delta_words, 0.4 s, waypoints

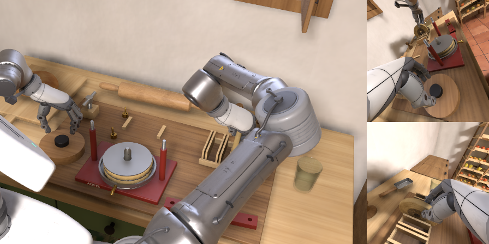R 221 796 965, 12 92 36, 95 0 -30, 10, tips 16 37 134, 25 63 135, 6 64 135, -12 63 132. L -298 834 985, 0 100 0, -98 0 -18, 52, tips 13 -17 134, 25 -85 135, 6 -85 135, -11 -86 131. Base. Camera 929, 5 62 78, 100 -7 0

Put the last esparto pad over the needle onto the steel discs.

R up 38 near 1 tipleft 1 close 10t503531486i498483493m500493497r500494498 L near 1 open 1t499500500i500500500m500500500r500500500 B500500500
